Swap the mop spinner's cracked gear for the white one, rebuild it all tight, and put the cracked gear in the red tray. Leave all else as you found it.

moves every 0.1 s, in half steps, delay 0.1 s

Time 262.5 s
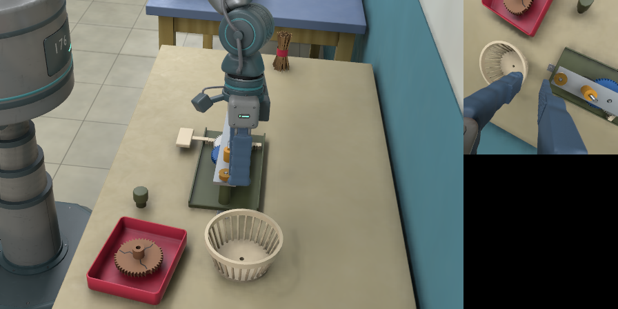C537 R513671456500597477496523597033e456538508

R504530467490492497500
R501516488494496499500
hold
hold
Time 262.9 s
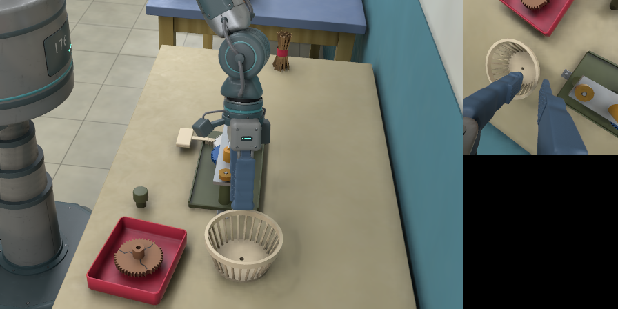C537 R514677450503596471491529595033e458545505

hold
R498510496500496500500
R495522492500494500500
R496530486
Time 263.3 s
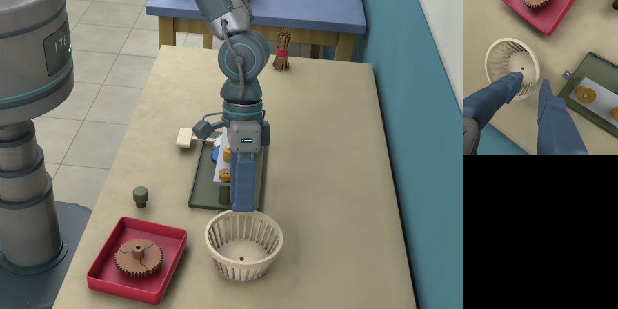C537 R513679449503596471490529595033e458546505

R500526486
R501520488
R499514488496500498467
R499512490
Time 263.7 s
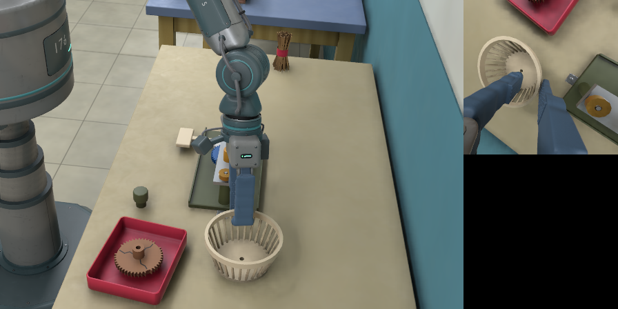C537 R514683447503596473489527596033e458551502

hold
hold
hold
hold
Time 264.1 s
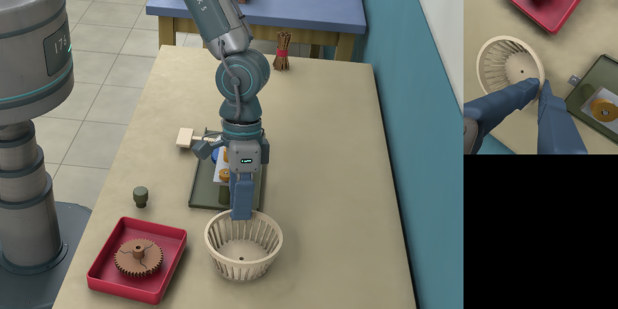C537 R514684446503596473489527596004e458553501

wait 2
R496484502
R495464511494502501500
R496434533496504500500
R496414553500508500500
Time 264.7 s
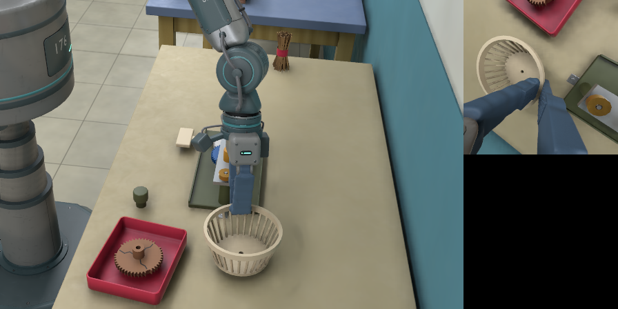C537 R513680447503596471490529595004e458550503

R496412571500512500500
R495420579500514500500
R494428587500516500500
R492432593500516502500
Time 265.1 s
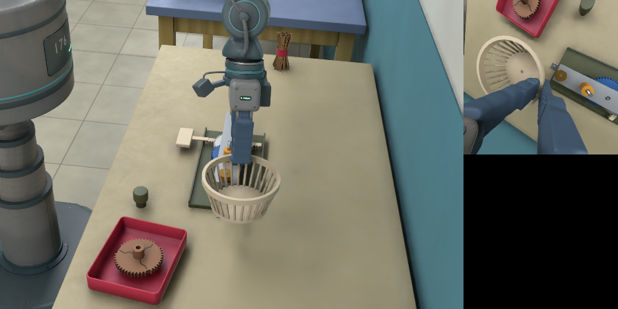C537 R513665459502595470497530595004e456533513

R493440599500516502500
R493450601502518502500
R494470603502518500500
R493490599502518500500
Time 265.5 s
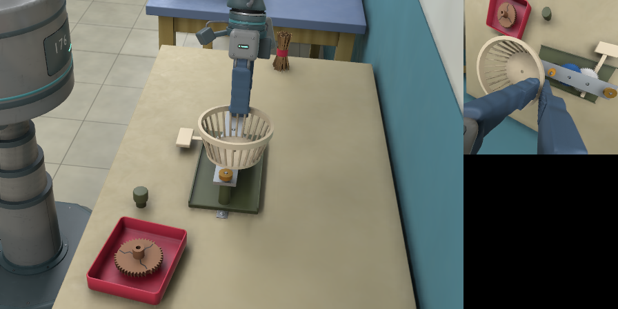C537 R512652482497595470510530595004e453521525

R494512571500512500500
R498524536500506500500
R497520512
hold
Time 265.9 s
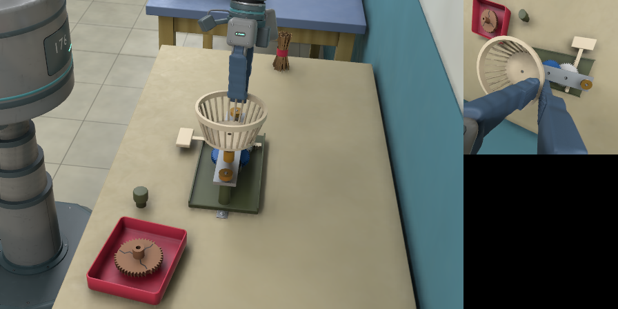C537 R511655494495595471517530594004e455520533

R496498500
R498498502500500500500
hold
R500498502502500500500
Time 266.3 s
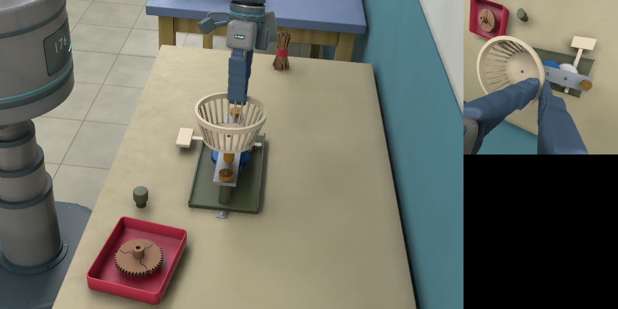C537 R511656494495596471517529594004e456521533

R498500502
R498502502502500500500
R500506502502500500500
R500510502
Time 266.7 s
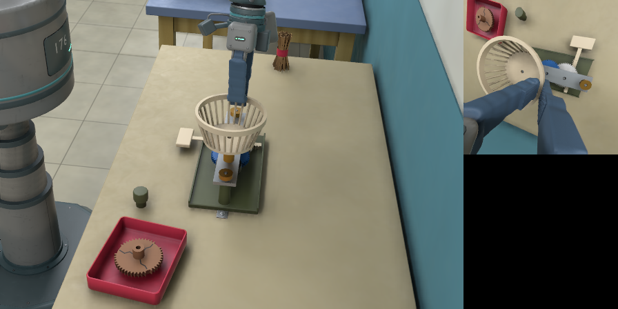C537 R511657494495596473517528594004e456521532

R500512502
R498514502
R498514502
R498512502
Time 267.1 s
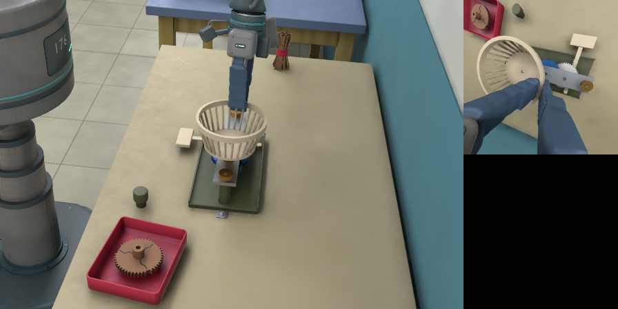C537 R511660495495596473517527595004e457523532

R498508502
hold
R498498500
hold
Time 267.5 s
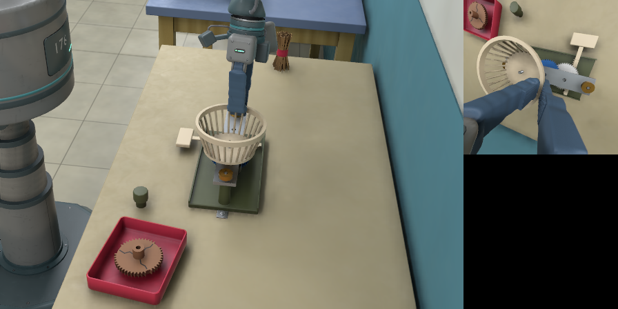C537 R511662495495596473517527595004e459525531

hold
R498498502500500500529
hold
hold
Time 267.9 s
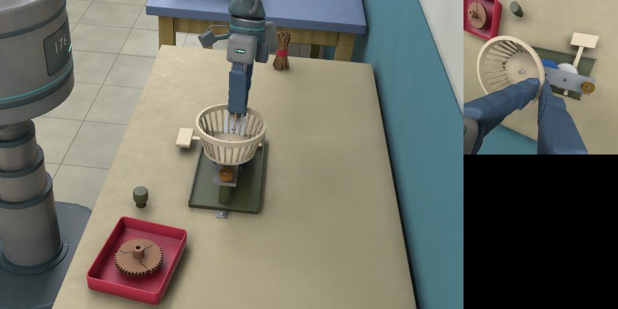C537 R511662495495596473517527595004e459525531

hold
hold
hold
R498496502
R499490508
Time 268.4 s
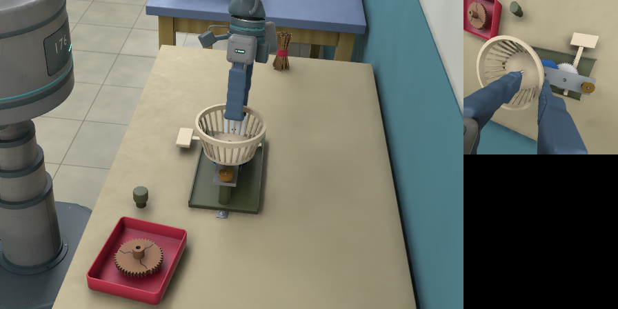C537 R511662495495596473517527595035e459525531

R500478514
R496452515502496498500
R485430508504490500500
R456438481508474499500
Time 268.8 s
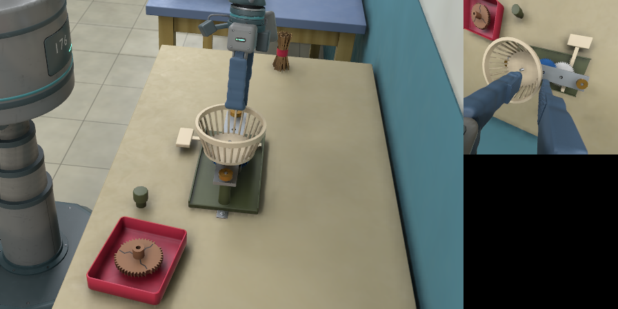C537 R511655497496596474515526595035e456521533

R429464458512456501500
R413488443514446500500
R413502441514444502503
R413516443513444505500
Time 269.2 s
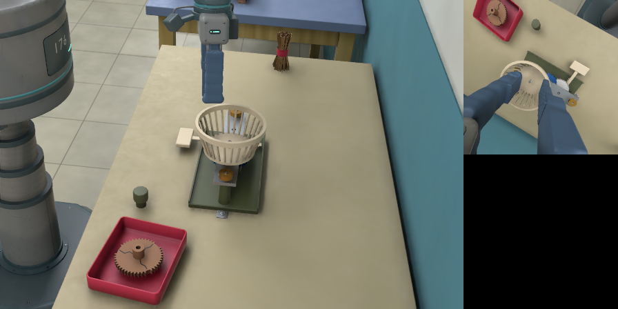C537 R496649488503598482484518597035e444510527

R413526445513446505500
R416536447511448507500
R420546449511448507500
R427564456509454509500
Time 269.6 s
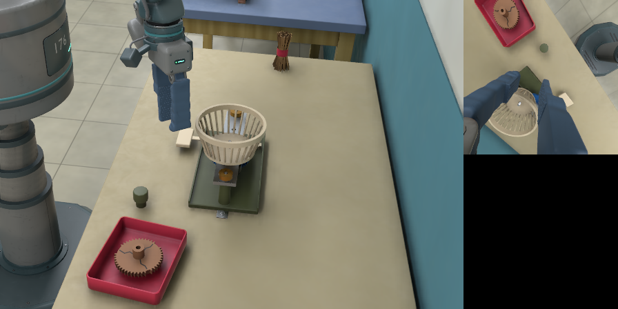C537 R478656476505600493448508585038e436511515

R435576461507460507500
R450586471503468506500
R466590480502478504500
R481574492500488504500
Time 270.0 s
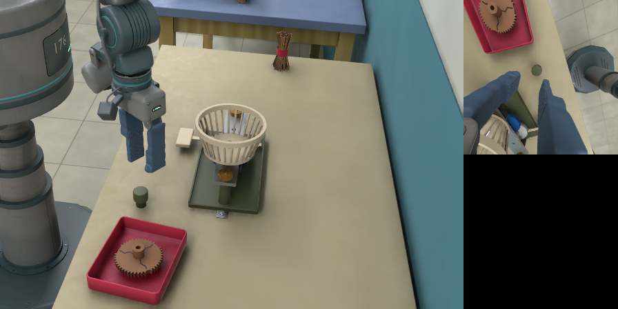C537 R466673468501600500427501568038e435521500

R492550497
R496522502
hold
hold
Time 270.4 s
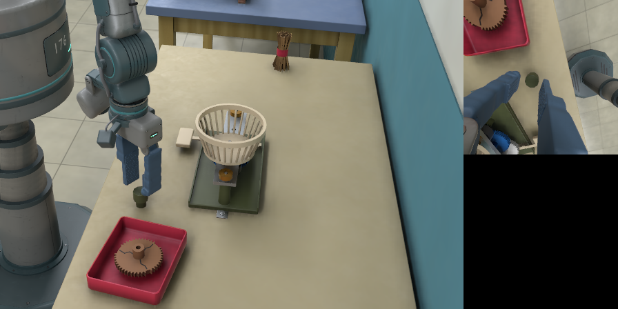C537 R465683467500600500424500565038e439531495

hold
R500510502
R500524502500502500500
R500534500
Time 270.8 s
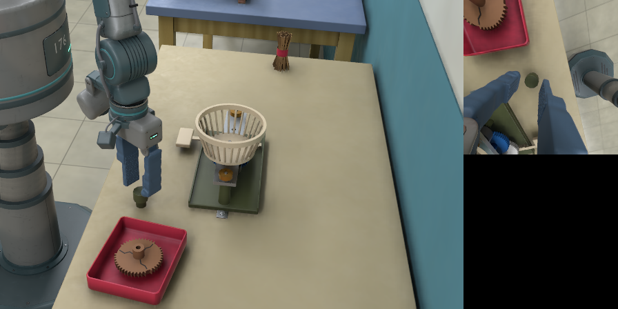C537 R465685467500600500424500566038e439531494

R502534498
R502524500
R502512498
hold
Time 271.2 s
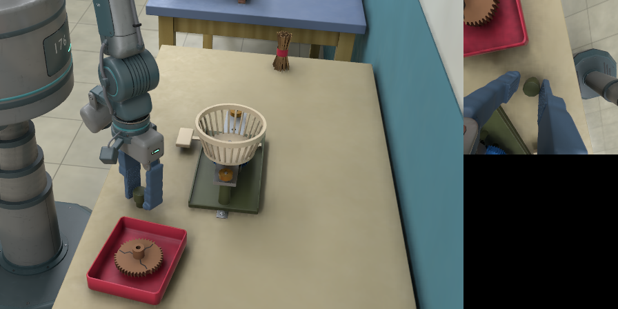C537 R465691466500600500425500566038e441537492

R500500500
R500498502500500498462
hold
hold
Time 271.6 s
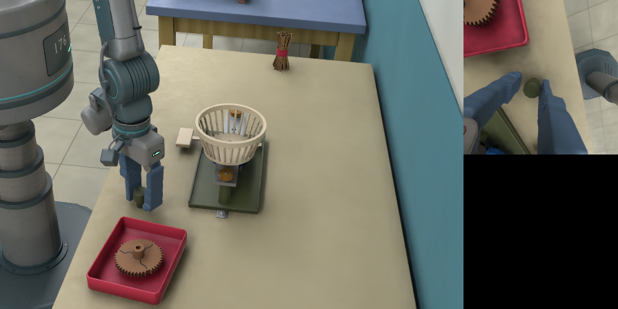C537 R466692466500600500425500566028e441538492

hold
hold
hold
R498478502
R500458502
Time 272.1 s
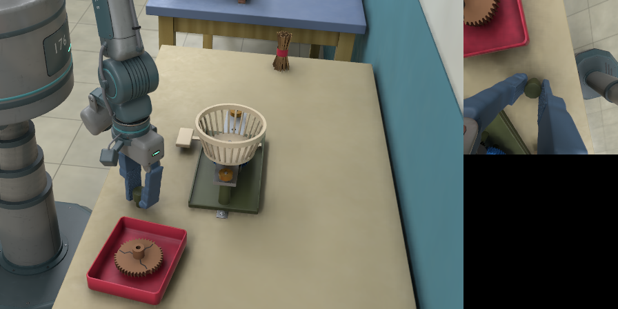C537 R466692466500600500425500566025e441538491

R507428505500492500500
R517408508500482502500
R532400513500472502500
R544402515500462500500
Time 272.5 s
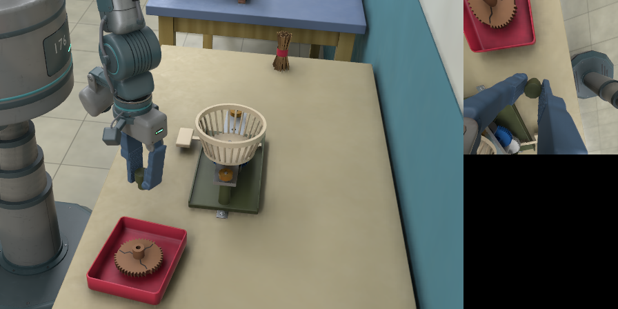C537 R467678467500600500421500561025e438528497

R552406518500454500500
R557410520500448500500
R559414524500444500500
R563416523502442500500
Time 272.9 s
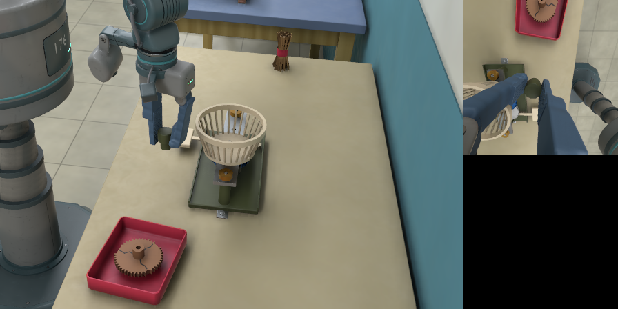C537 R478659470500600500405500532025e437516507

R567422525502440500500
R571428524500438500500
R576438528500432498500
R576458528500432498500
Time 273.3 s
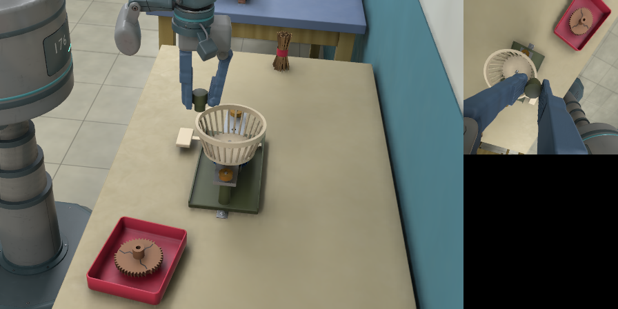C537 R493642475500600500401500488025e438512516

R555514520500450500500
R529570511500474500500
R511600505500490498500
R500598502
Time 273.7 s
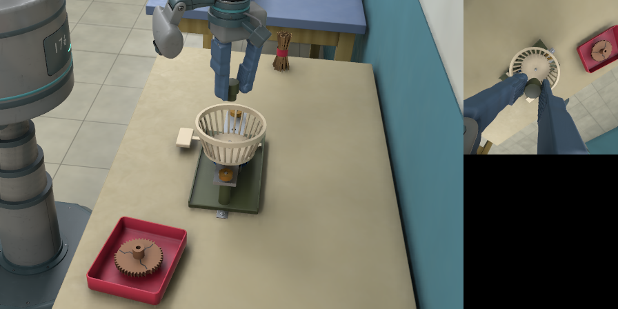C537 R505644479499600500412499453025e445517517

R496576502500500498500
R496550502
R498522502
hold
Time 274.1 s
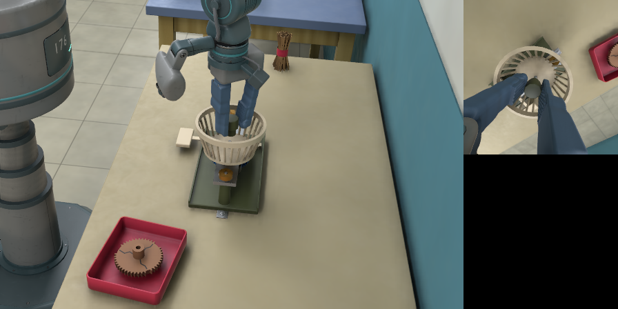C537 R505661479500600501413500452025e451526513

hold
hold
R498504500
R498510500
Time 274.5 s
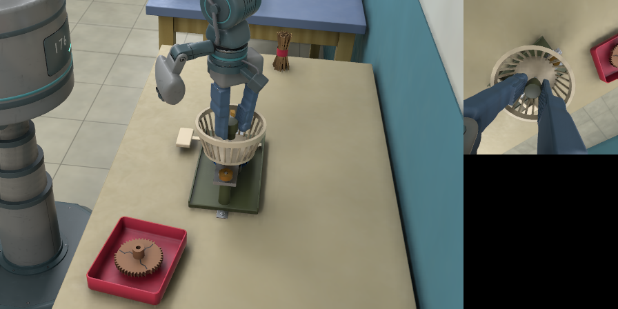C537 R505663479500600500413500452025e451527513

R498512500
R498512502
R496512502
R498516502
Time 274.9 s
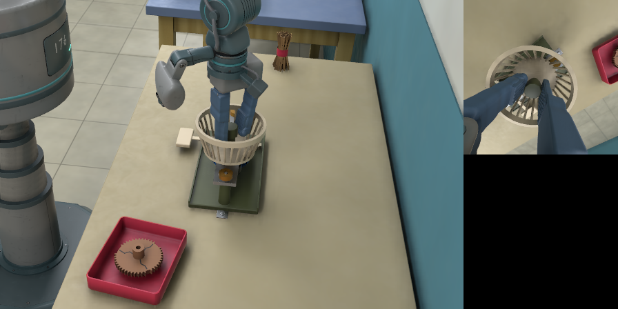C537 R505665479500600501412500452025e452528512

hold
R498500502
hold
hold
R496496504500536498500
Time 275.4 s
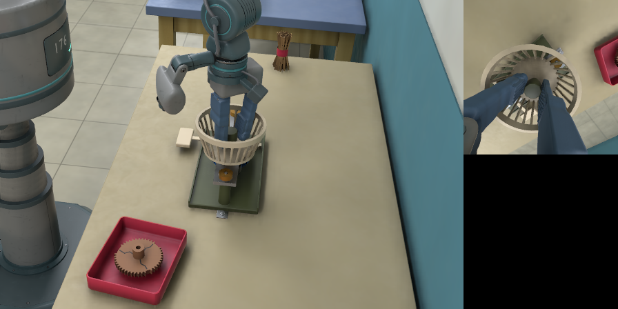C537 R505667479499600500413500452025e453530512

R495498509500574498500
R495498513500600498500
R498498514500614498500
R502498514500620498500
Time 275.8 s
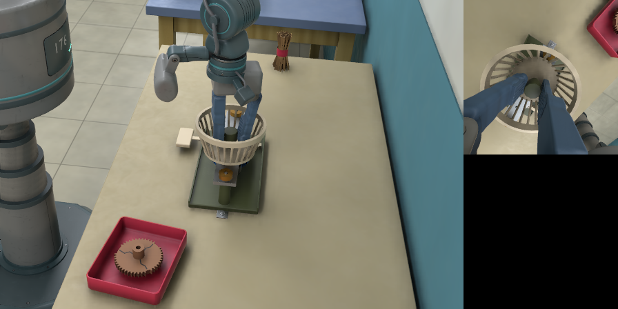C537 R505667480500600500400500495025e453529513

R504498514500620498500
R506498513498620498500
R509496511498620498500
R511496509498620498500
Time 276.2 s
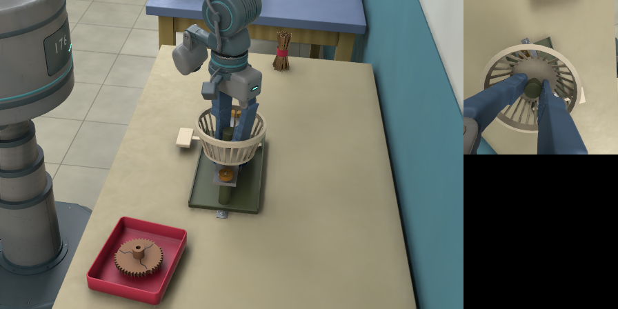C537 R506667483500600500433500574025e454529514

R511496505498620498500
R512496503498620500500
R512496499498620500500
R512496497498620500500
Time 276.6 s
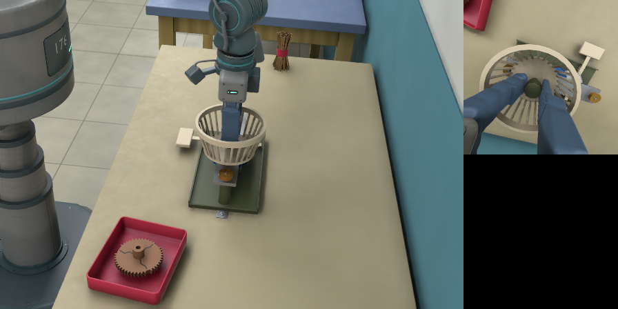C537 R509667484500600500516500599025e455530515

R509496493498620500500
R507496491498620500500
R505496489498620500500
R503496488498620500500
